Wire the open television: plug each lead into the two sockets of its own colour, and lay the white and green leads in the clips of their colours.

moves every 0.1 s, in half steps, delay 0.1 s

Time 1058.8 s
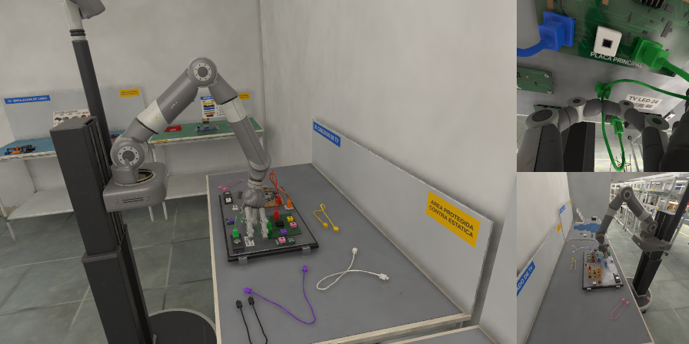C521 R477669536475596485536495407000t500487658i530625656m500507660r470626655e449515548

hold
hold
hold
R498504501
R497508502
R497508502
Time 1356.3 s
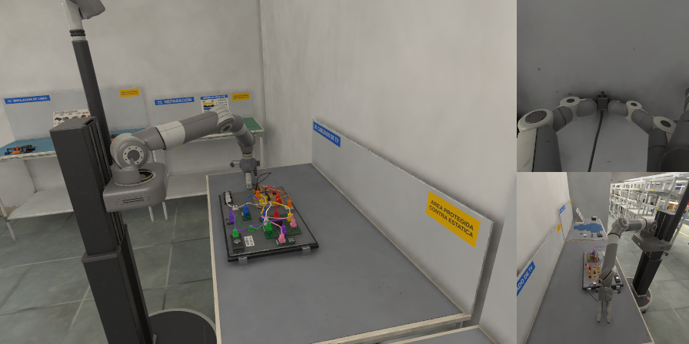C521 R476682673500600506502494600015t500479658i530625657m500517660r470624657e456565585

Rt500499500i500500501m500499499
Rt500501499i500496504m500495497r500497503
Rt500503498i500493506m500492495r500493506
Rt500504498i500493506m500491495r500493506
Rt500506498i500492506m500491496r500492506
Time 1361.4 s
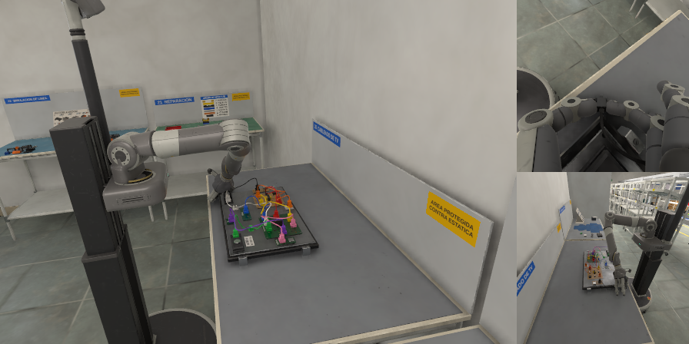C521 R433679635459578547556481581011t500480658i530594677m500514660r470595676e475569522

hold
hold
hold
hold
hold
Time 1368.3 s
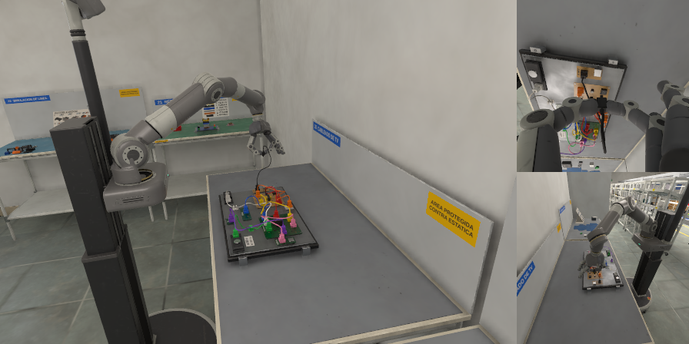C521 R501627644509597478596497527009t500481658i530595676m500514660r470595676e449533576

R557522447493510498500
R543534450493508498500
R527542449493504498500
R514554452496502498500
R505558456496502498500
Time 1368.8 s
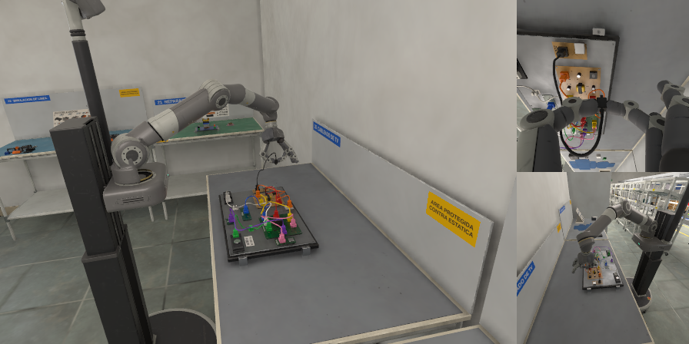C521 R515635629508595470598497519009t500481658i530595676m500514660r470595676e454539573

R497558462496500498500
R490556470e515510484
R486556478e515514486
R486552485500500500500e511514494
R487546492e507514500
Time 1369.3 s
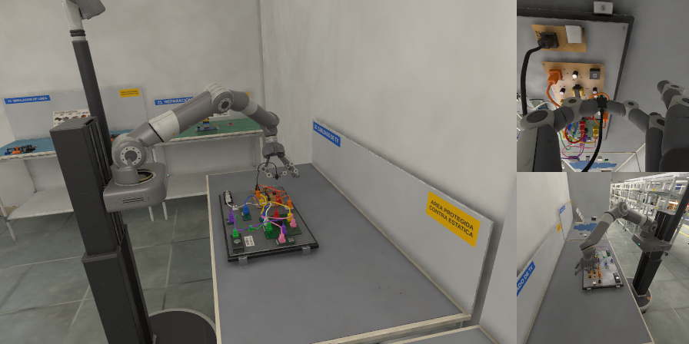C521 R514651619509594468598497519009t500481658i530595676m500514660r470595676e458541569

R488540497e507516502
R490536497e507518502
R496526498
R499516498
R500508500
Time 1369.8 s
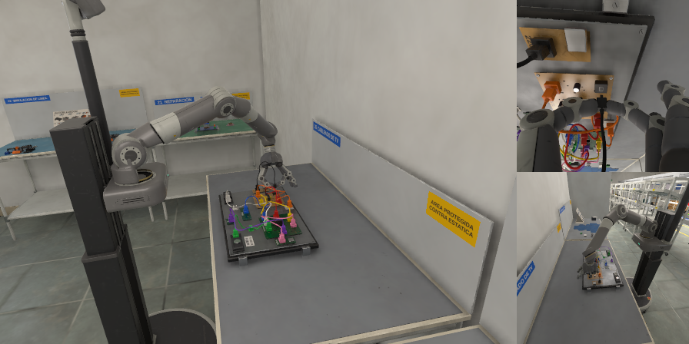C521 R511662618509594468598497518009t500481658i530595676m500514660r470595676e460546569

R500504500
hold
hold
hold
R498502501493500498500
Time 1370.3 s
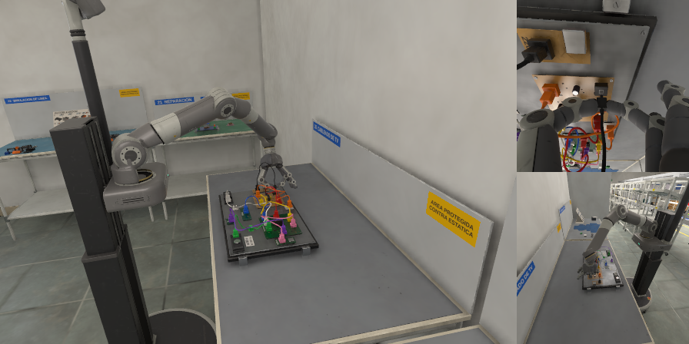C521 R511663618509594468598497519009t500481658i530595676m500514660r470595676e460546569

R498506501488500497500
R498508504486500495500
R498506501486500495500
R498504501
R499506498
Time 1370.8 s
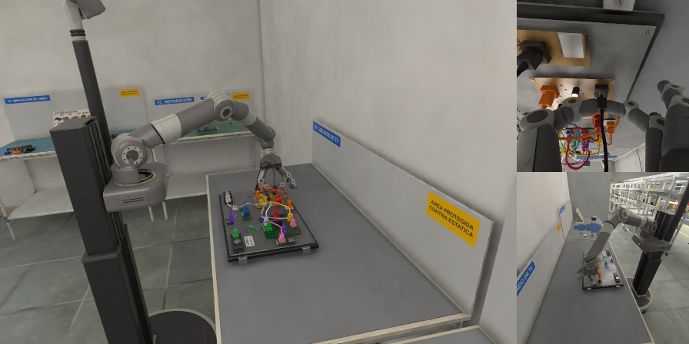C521 R511665618512590458598496519009t500481658i530595676m500514660r470595676e457550576

R500506497
R502506496
R500506497
R500508497
R500512497
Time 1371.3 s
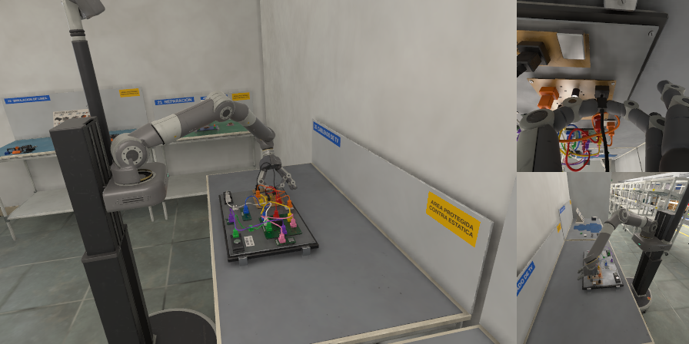C521 R511665618512590458598496519009t500481657i530595676m500514660r470595676e457551577

R500514497
R500514497
hold
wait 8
R500506497
R500498497
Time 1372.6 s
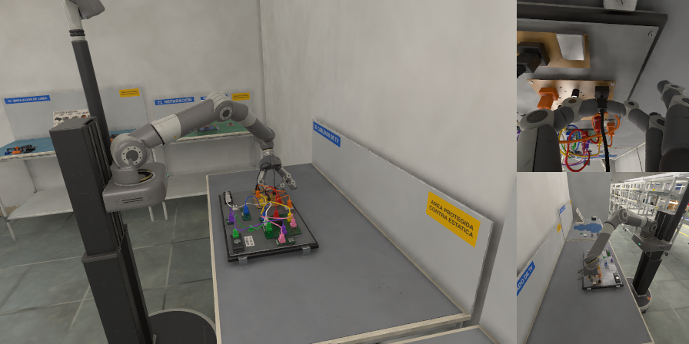C521 R511666618512590458598495519009t500481657i530595676m500514660r470595676e457551577

R500490497
R500486497
R500488500
hold
hold
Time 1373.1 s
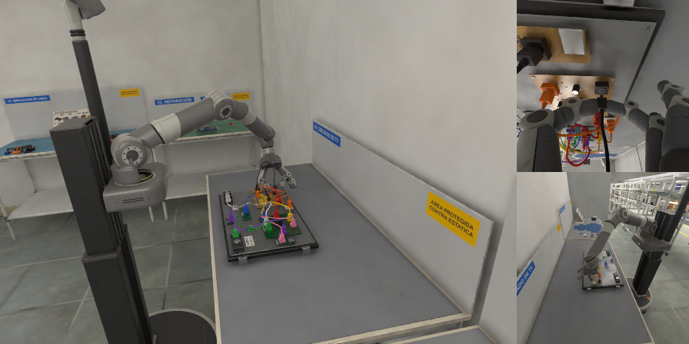C521 R511663618512590458598496519009t500481658i530595676m500514660r470595676e457549576

hold
R500504503497500500500
R501510504
R500510503498498501500
R499506498
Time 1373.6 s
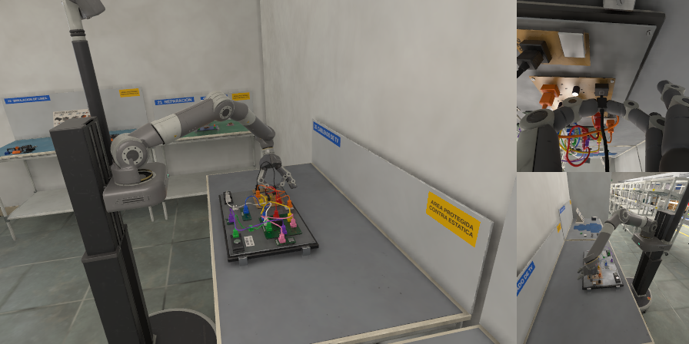C521 R511664619512589457598496519009t500481658i530595676m500514660r470595676e457551578

R500504497500500500500
R500506497
R500506497
R500508497
R500512497
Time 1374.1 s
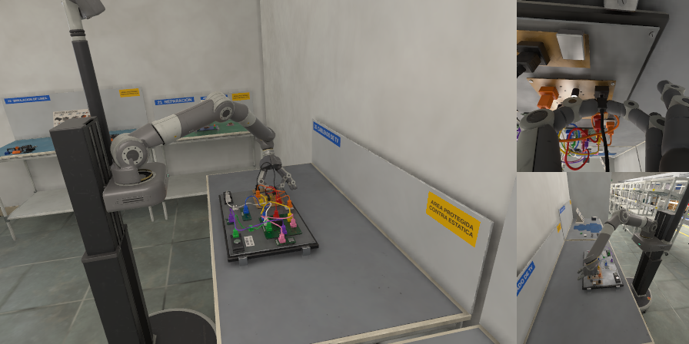C521 R511666618512589457598496520009t500481657i530595676m500514660r470595676e457552578

R500514497
R500516497
hold
R500514497
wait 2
R500506497
R500498497
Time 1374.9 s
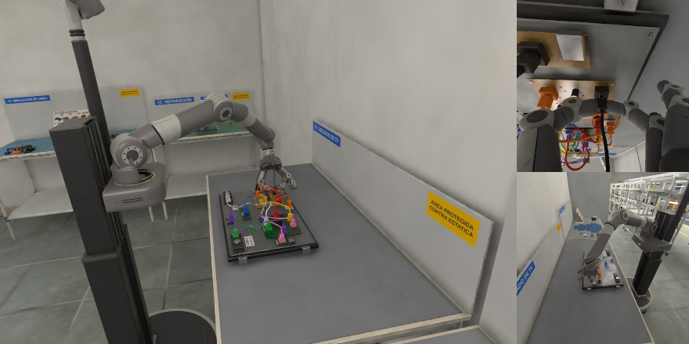C521 R511666618512589457598496519009t500481657i530595676m500514660r470595676e457552578

R500492497
R500486500
R500488500
hold
R500500500
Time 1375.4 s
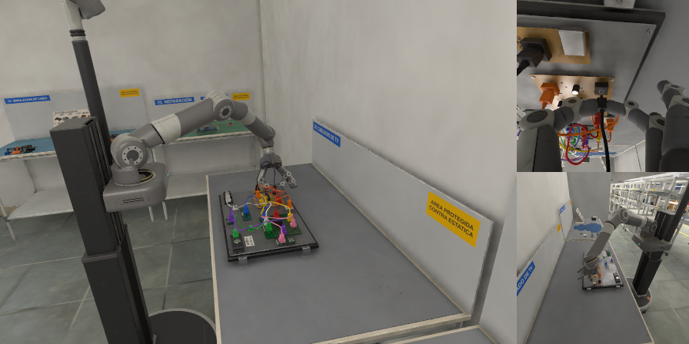C521 R511663618512589457598496520009t500481658i530595676m500514660r470595676e456550578

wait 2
R499504498
R499508498503502500500
R499508498
R500506497
R500506497e507506492
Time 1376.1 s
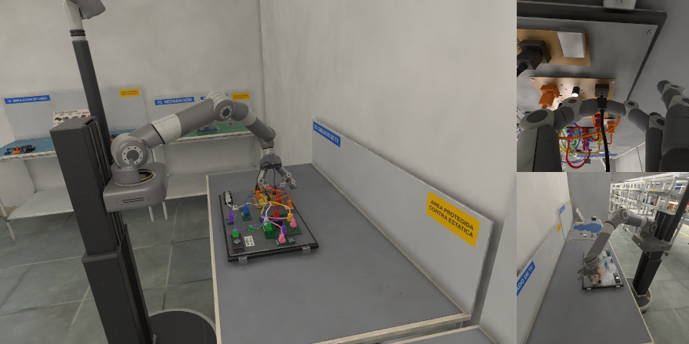C521 R511665618511590458598496519009t500481658i530595676m500514660r470595676e457551577

R500506497
R500506497
R500508497
R500512497
R500514497
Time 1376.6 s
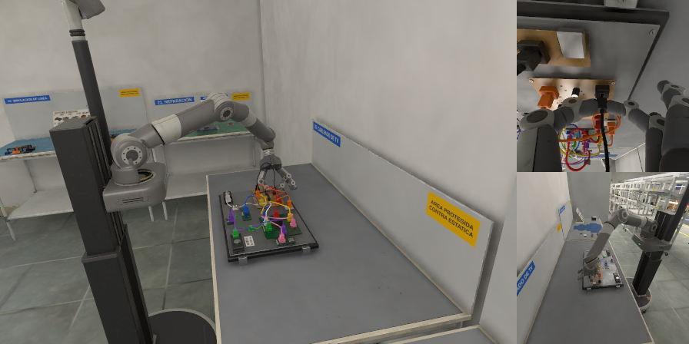C521 R511666618512590458598496519009t500482657i530595676m500514660r470595676e458551576

R500516497
hold
R500514497
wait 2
R500506497
R500498497
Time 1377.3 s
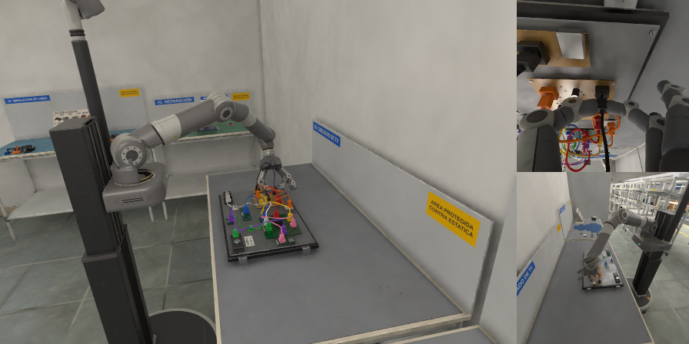C521 R511666618512590458598496519009t500481657i530595676m500514660r470595676e458551576

R500492497
R500486500
R501488502
hold
R500500500
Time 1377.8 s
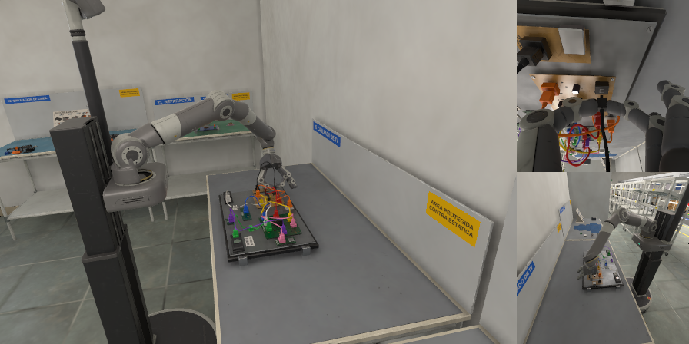C521 R511663618511590458598496519009t500481658i530595676m500514660r470595676e457550576

hold
hold
R498502501507498500500
R498504501513498500500
R500504500516498501500
R498502501516496501500
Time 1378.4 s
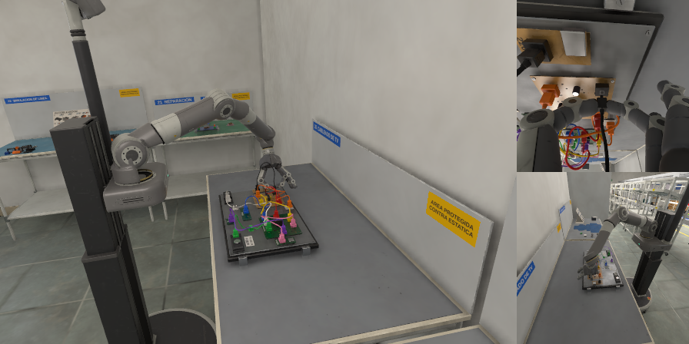C521 R511664618512592462598495519009t500481658i530595676m500514660r470595676e458548573

R498500501510498500500
R498500501
hold
hold
R502502499
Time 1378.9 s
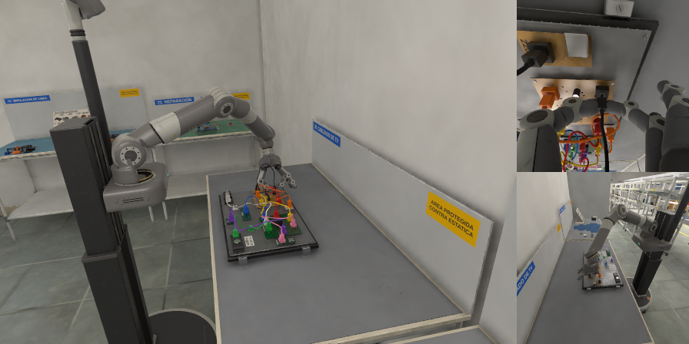C521 R510665619512594469598494520009t500481658i530595676m500514660r470595676e460545569

R502504499
R502504499
R500504500
R500506500
R500508500
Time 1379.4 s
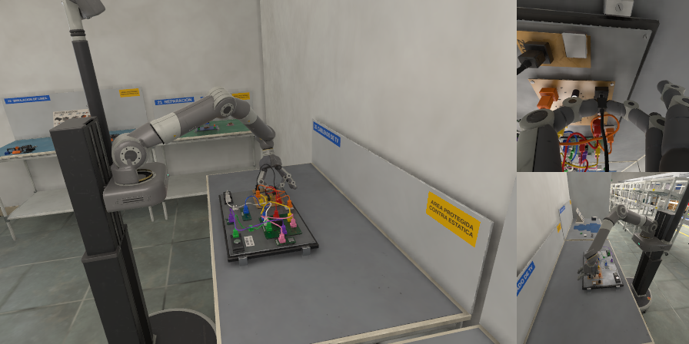C521 R511665619512594469598494520009t500481657i530595676m500514660r470595676e460546569

R500510500
R502512499
hold
hold
R500516497
R500520497
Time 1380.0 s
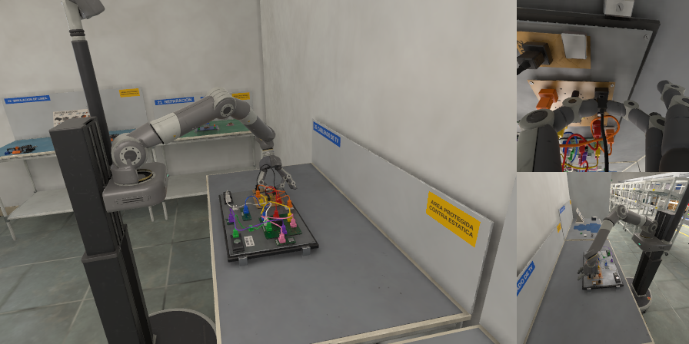C521 R511666619512594469598494520009t500481657i530595676m500514660r470595676e460546569

R502524496
R502526496
hold
hold
hold
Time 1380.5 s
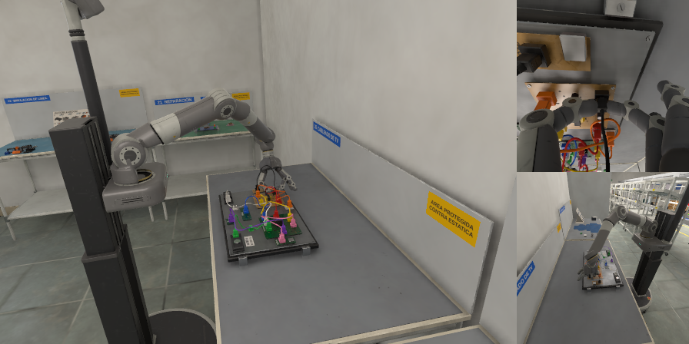C521 R511667619512594469598494520009t500481657i530595676m500514660r470595676e460547570

R500512497
R500506497
R499502498
R499498498
R499496498
hold
